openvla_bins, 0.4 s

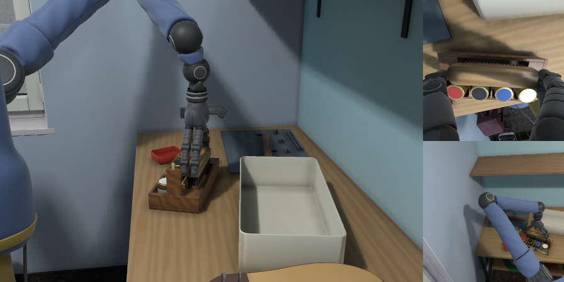R -40 50 1343, 1 94 35, -21 34 -92, 152, tips 0 -102 170, 15 101 172, -15 101 172. Base. Camera 616, -1 -94 -34

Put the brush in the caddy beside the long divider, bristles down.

128 130 129 128 128 128 255 128 128 128 128 128 128 128 128 128 128 128 128
